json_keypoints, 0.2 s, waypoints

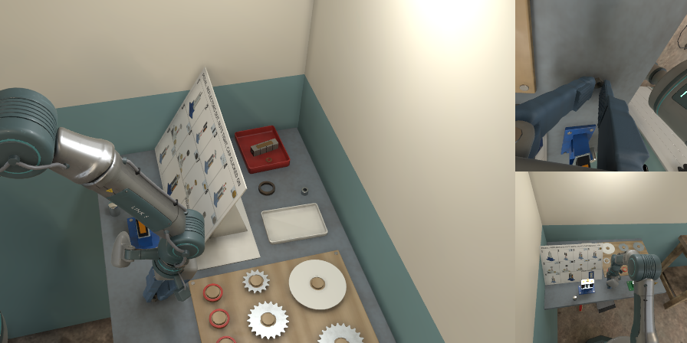R 490 160 16, -36 -3 -93, -86 -39 34, 12. Base. Camera 773 -475 1145, -6 68 -73, 99 14 4
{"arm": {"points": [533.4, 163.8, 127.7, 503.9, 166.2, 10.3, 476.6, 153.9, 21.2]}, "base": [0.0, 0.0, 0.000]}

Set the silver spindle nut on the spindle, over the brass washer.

{"arm": {"points": [533.4, 163.7, 135.2, 503.4, 166.1, 18.1, 476.8, 154.1, 28.7]}}
